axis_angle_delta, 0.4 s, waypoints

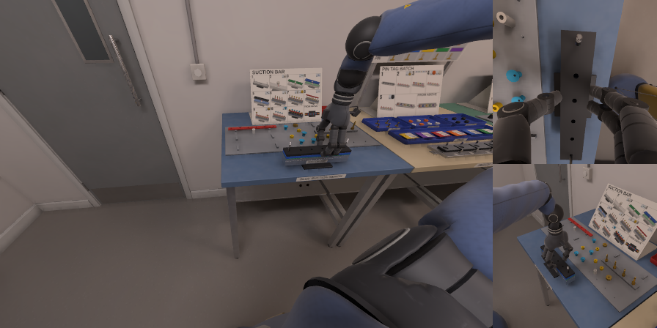R 478 -583 61, 1 3 -100, -93 38 0, 44, tips 0 -34 176, 15 32 178, -15 32 178. Base. Camera 128 -48 427, 69 -36 -63, -47 -88 0

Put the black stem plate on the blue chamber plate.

position: 0.0 0.0 0.2; rotation: 0.68 -0.72 -0.10 0.2; gripper: 5.2; thumb: 0.0 -0.5 0.0; index: 0.0 0.5 0.0; middle: 0.0 0.5 0.0
base: 0.0 0.0 0.0
